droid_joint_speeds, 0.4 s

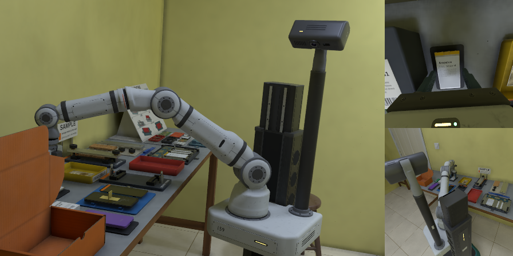R joints 43 50 55 0 74 25, 573 -478 32, 1 -1 -100, -93 -37 0, 66. Torso joints 294. Base. Camera 1365 635 502, -81 -56 -19, -58 81 7

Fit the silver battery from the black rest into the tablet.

[0.00, 0.01, 0.02, 0.00, -0.03, 0.00, 0.40, 0.000, 0.000, 0.000, 0.000]
